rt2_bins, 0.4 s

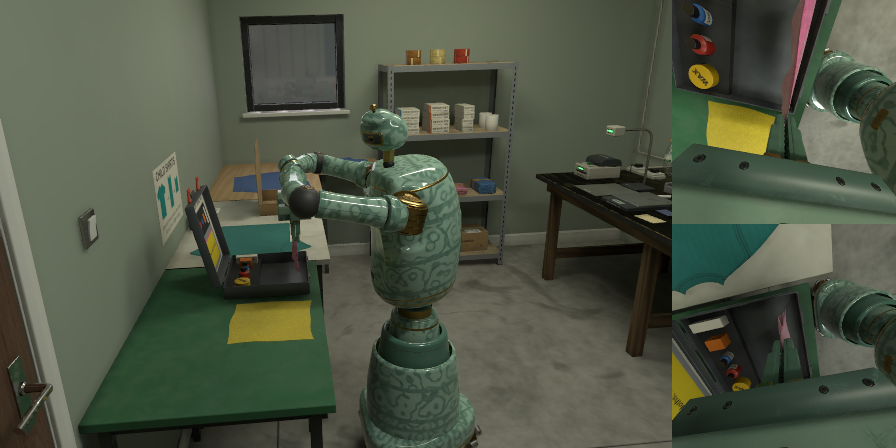R 425 -203 194, 0 0 -100, -100 0 0, 3. L 421 -10 195, 0 0 -100, -100 0 0, 3. Base. Camera 435 1658 803, -9 -94 -32, -99 10 -3

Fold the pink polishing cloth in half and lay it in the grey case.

0 128 128 128 128 128 128 242 128 128 128 128 128 128 244 127 121 128
